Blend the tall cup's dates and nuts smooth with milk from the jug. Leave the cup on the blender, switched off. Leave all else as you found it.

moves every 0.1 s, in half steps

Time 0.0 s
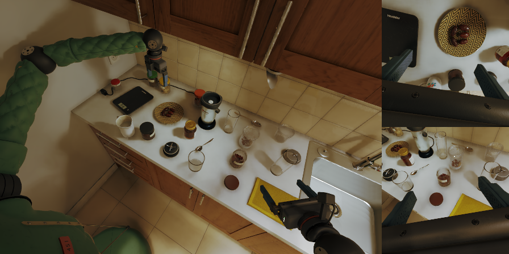C553 R576635293495551586599489513110e554702167 L461651436500600500575500434110e337615415

R496496499 L497498500
E505510
E518535
R497498500 E534569
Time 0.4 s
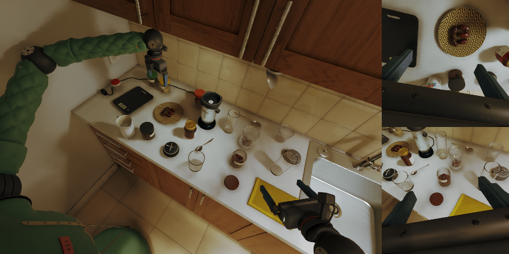C553 R576635293495551586599489513110e554702167 L461651437500600500575500434110e337615415

E548598
E555613
E553607
E540581
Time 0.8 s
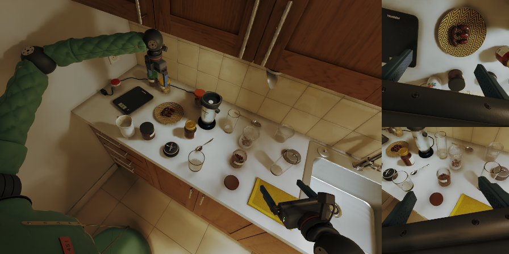C553 R576635293495552586599489513110e554702167 L461651437500600500575500434110e337615415

hold
hold
hold
hold
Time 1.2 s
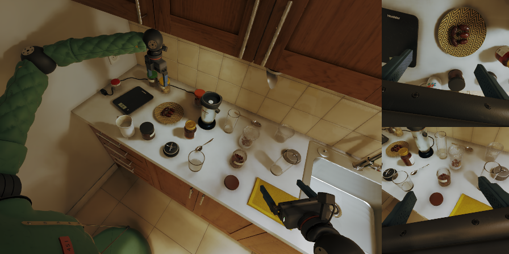C553 R576635293495551586599489513110e554702167 L461651437500600500575500434110e337615415

hold
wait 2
B500498501
B500492502
B500483505
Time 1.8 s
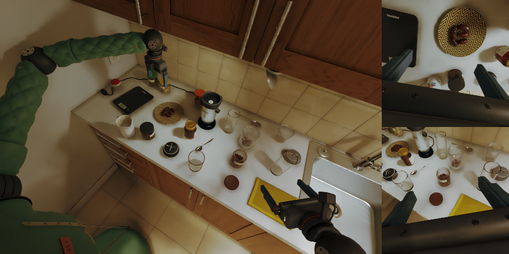C553 R577635293494552585598489513110e555702166 L461652436500600500575500434110e337615414

B501474509
B501464512
B501457513
B502451515
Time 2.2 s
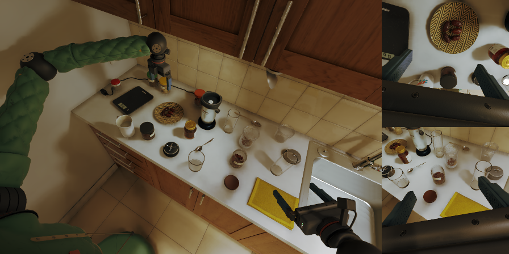C553 R587635289491552585598489517110e568702163 L466651428500600500578500437110e343615403

B502446516
B502444517
B502442518
B502444518
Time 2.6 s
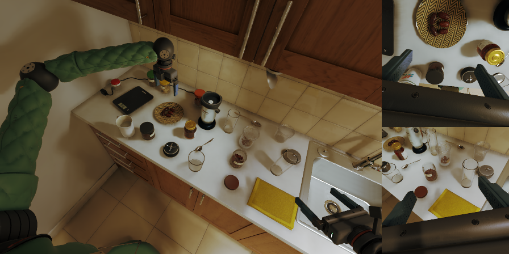C553 R603635285487551585597489522110e590702158 L475651417500600500581500441110e352615387

B502445517
L494498500 B501449516
B501456514
B501462511
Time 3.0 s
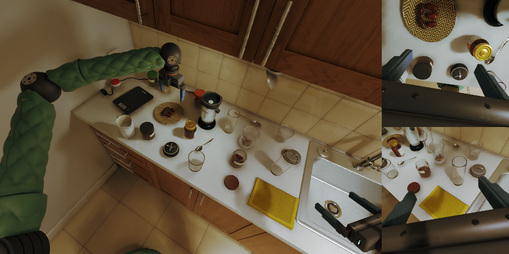C553 R616635282483551584596489526110e610702155 L482651408500600500584500445110e361615372

B501470509
B501481506
B500490503
hold
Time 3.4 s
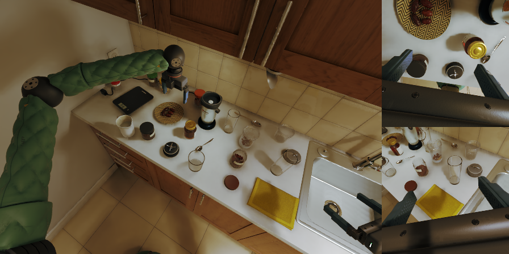C553 R621636281482552584595489528110e619701154 L485651405500600500584500446110e365615365

hold
hold
hold
R501500497 L501498497
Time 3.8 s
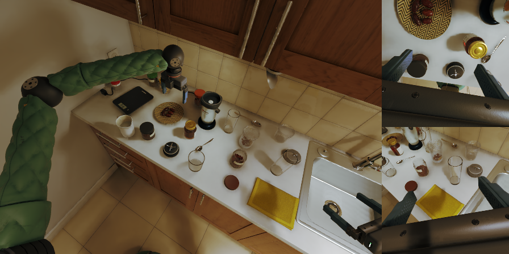C553 R621635281482552584595489528110e619702153 L485651405500600500584500446110e366615365

hold
hold
Re498498507 Le512500504
hold
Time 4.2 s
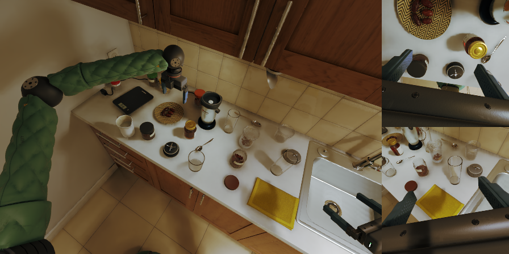C553 R621635281482552584595489528110e618702153 L485651405500600500584500446110e366615365

Re494496502 Le512496504
Re492496503 Le512494504
Re492494501 Le512490504
Re492496501 Le512492504
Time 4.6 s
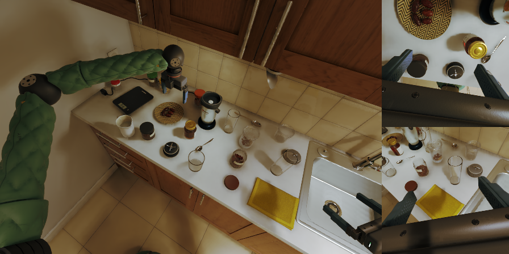C553 R621636281482551584595489528110e617700152 L485651405500600500584500446110e365612366

Re492492501 Le510490505
Re489490499 Le511488507
Re489490497 Le511488507
Re489490497 L497500499e513486506
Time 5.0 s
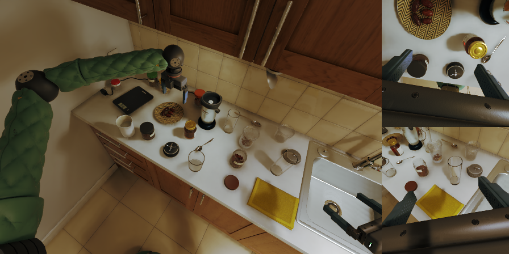C553 R621635281482551584595489528110e615698150 L485651405500600500584500446110e365609366

Re487490498 Le513484506
R497498499e484488497 Le511482507
Re484486495 Le511480507
Re484484495 Le511480507
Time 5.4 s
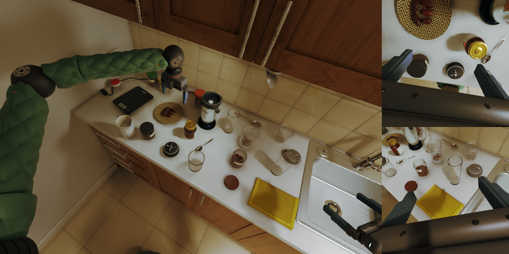C553 R621635281482551584595489528110e611695147 L485652405500600500584500446110e364604366

R496498499e484484497 Le513480506
Re484484497 Le513480506
Re484482497 Le513480506
Re484482497 Le513480506
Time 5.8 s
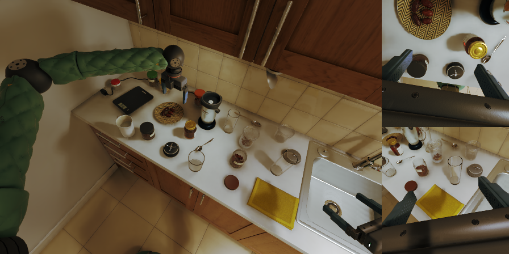C553 R621636281482551584595489528110e607691144 L485652405500600500584500446110e364599367

Re484482497 Le513480506
Re484482497 Le513480506
Re485480499 Le513480506
Re483480499 Le515480506
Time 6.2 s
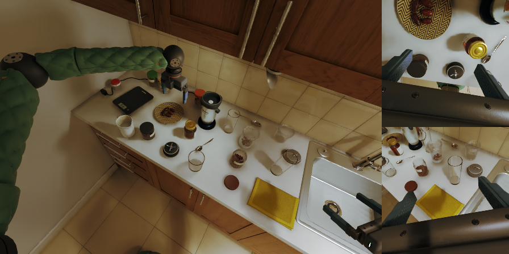C553 R621636281482551584595489528110e603687141 L485652405500600500584500446110e363594367

Re483480499 Le515480506
Re483480499 Le515480506
Re483478499 Le515480506
Re483478499 Le515478506
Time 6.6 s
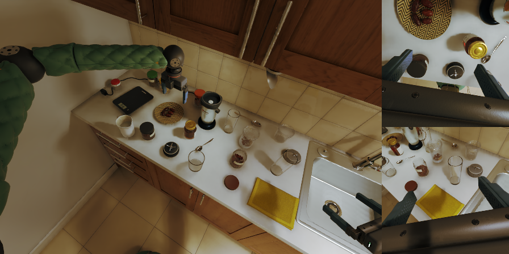C553 R621636281481551584595489528110e599683139 L485652406500600500584500446110e364588368

Re483476499 Le515478506
Re483476499 Le516478505
Re484476501 Le516480505
Re484476501 Le516480505
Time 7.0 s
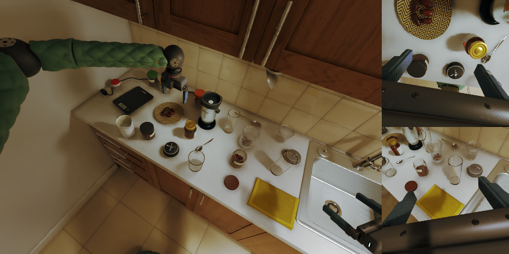C553 R621636281482551584595489528110e594678137 L485652405500600500584500446110e364582368

Re484476501 Le516480505
Re484474501 L497496499e516478505
R497496497e484474501 Le518478504
Re486474503 Le518480504
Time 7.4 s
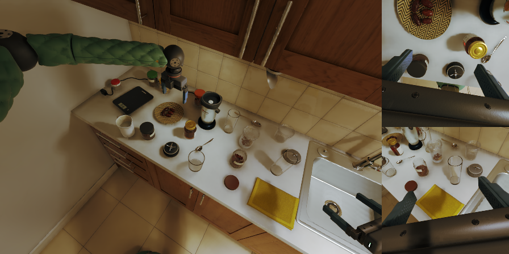C553 R621636281482551584595489528110e590673134 L485652405500600500584500446110e365577368

Re489478506 Le518484504
Re492482507 Le518486504
Re492484509 L497496499e516490505
R497494499e495484510 Le516492503
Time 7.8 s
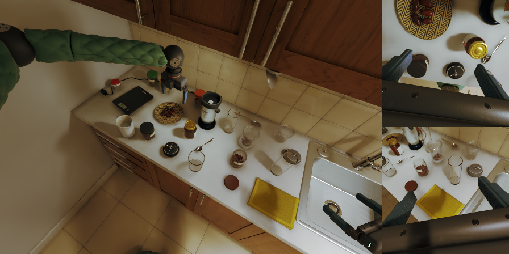C553 R621636281481551584595489528110e586669133 L485652406500600500584500446110e365573368

Re497486509 Le516494503
R497496499e499488509 Le516496503
Re499490511
hold
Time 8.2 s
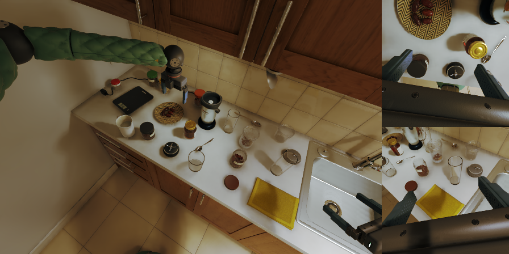C553 R621635281482552584595489528110e585666132 L485652405500600500584500446110e366571369

hold
Re504496511 L497496499e516502503
hold
hold
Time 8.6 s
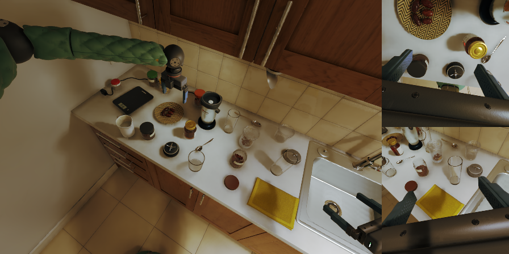C553 R621635281482552584595489528110e584665132 L485651406500600500584500446110e366570369

hold
hold
R496496501 L492498501500494500460
R496498506 L484500503501488502460
R492502513499500498500 L468504506501474504460
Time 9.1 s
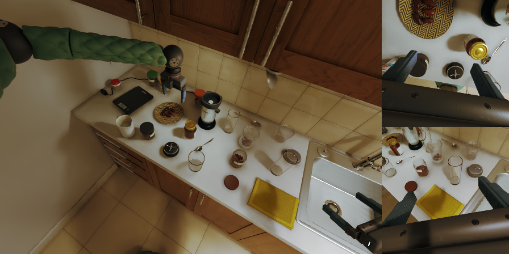C553 R620636281482552584595489528110e584666133 L484652406499600500587501450085e365570368

R487506523497502499500 L453508511502460506470
R480510536497502499500 L440514516502448506500
R476514548497502497500 L432516518504444507500
R472518560495502497500 L431516521508442506500e479504494
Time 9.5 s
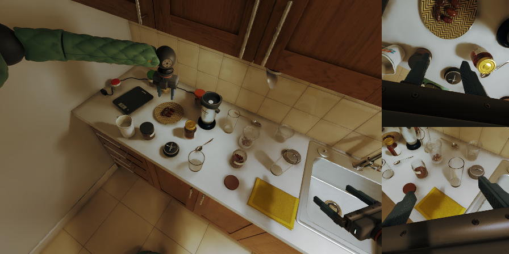C553 R617639289483553583596488527110e586666138 L472655409494600501598506484055e358571367

R470522567495504497500e505516572 L429516522510442505500e477500493
R468526574495504497500e501522580 L425516523512440504500
R466530575496504499500e498524581 L422518524515440506500
R468528574496504499500e493520580 L420518525516442503500
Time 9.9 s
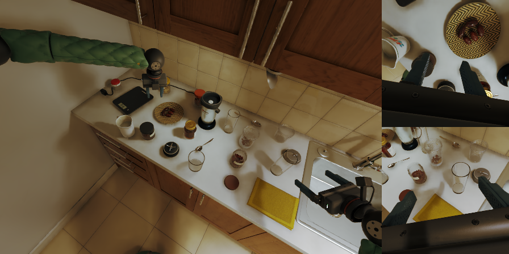C553 R611645305486557581596488525110e586670152 L457659415489599506596509528055e349571364

R467530570497506499500 L418520525517444501500
R467532570498506501500 L410524528521444499500
R467534570499506503500 L406526529524444496500
R467534570499506503500 L403526531527446493500
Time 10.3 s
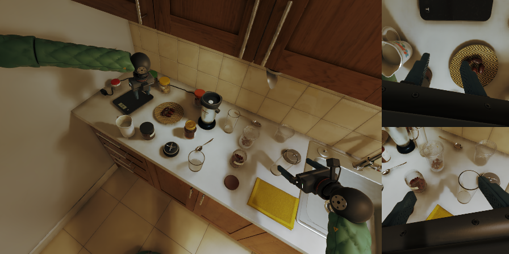C553 R604652321489558580597489521110e582674165 L438665421486598515576501565055e337573359

R468536570497506503500e472524579 L399526534528448490500
R470536567497508503500 L401528533527450487500
R470540569497510505500 L402528535528450482500e444514466
R470538567497510505500 L408526533528454478500e449512467
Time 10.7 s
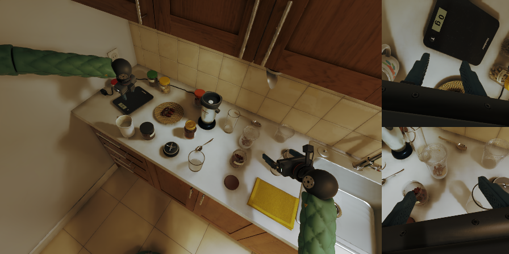C553 R597661337492560580598492516110e576679180 L417672429487595529545479587055e322576350

R469538565495510504500 L411526530527454474500e451512466
R470540563495512504500 L415526529526456470500e449514462
R470540567496514506500 L417522530525456466500e457512466
R469540565496514506500 L425520527524456465500
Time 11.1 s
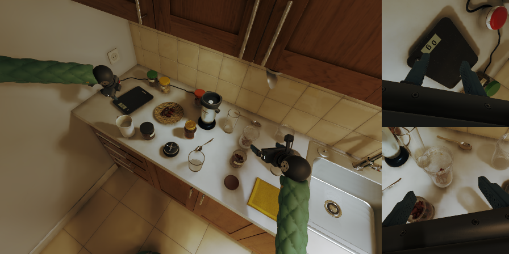C553 R590670352496563578600496508110e568683194 L398678437495590544508457590055e309577340

R474538559497512505500 L430520524521458463500
R480532549497510505500 L432518523518460460500
R487526536 L436514524515460457500
R496514520500504500500 L441514520513462456500
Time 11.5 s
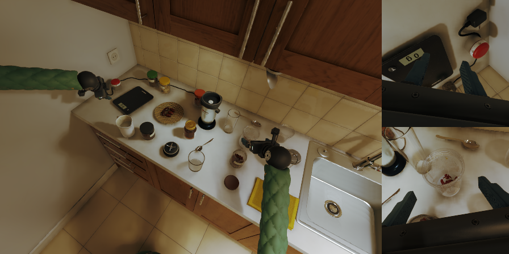C553 R585678363499564577600500501110e561684204 L383683442505583555467449580055e300579332

R501508508500502500500 L441514520512464454500
R501502502 L443512519509466453500
L443514519507466451500
L448514520504468450500
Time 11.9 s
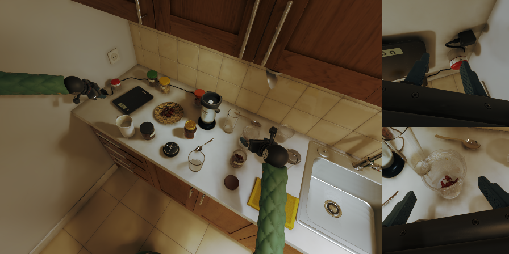C553 R585679365500564577600500500110e561684205 L370687447517575563432463563055e294579326

L449514519502470449500
L449516517498470450500
L459514516497476454500
L473512513497484467500
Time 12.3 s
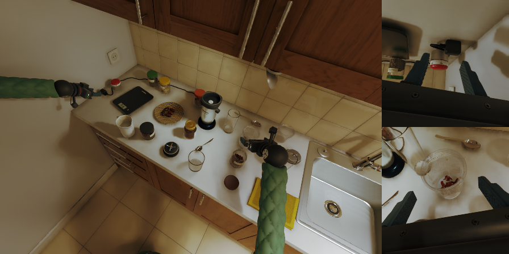C553 R585679365500564577600500500110e561684205 L360691452529568568412492546055e292580324

L488508508498490482500
L499502503500496494500
hold
R501496496 L503496495
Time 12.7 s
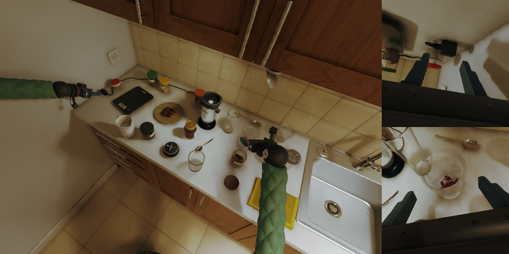C553 R585679365500564577600500500110e561684205 L358692454532566568410500543055e292581324

hold
hold
hold
R501496496
R503494495
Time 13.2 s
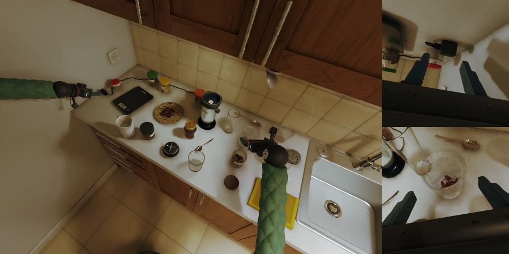C553 R585679365500564577600500500110e561684205 L358692454532566568410500543055e293581324

hold
hold
hold
R501502502 L504502499
R501508508 L504506507
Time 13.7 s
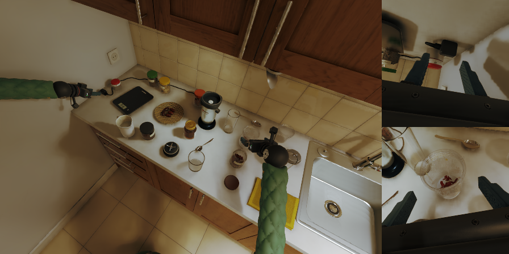C553 R585679365500564577600500500110e561684205 L359693455532566568410500543055e293582325

R501520521500502500500 L508516518501500497500
R500530532e479498539 L511522528
R500536538 L517530532
R501534540 L517528532
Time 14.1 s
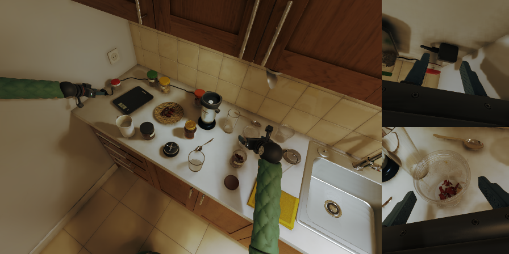C553 R586686373501565576600500499110e558684210 L361699462533565568410501543055e298586330

R501528534 L516524524
R500520525 L514518516
R502512512 L506510506
R500504506 L506504500
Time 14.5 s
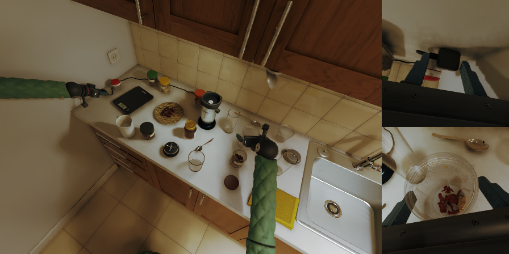C553 R586691378501565576600500499110e557683215 L363703466533565568410501543055e304589335

R501500502
hold
hold
hold
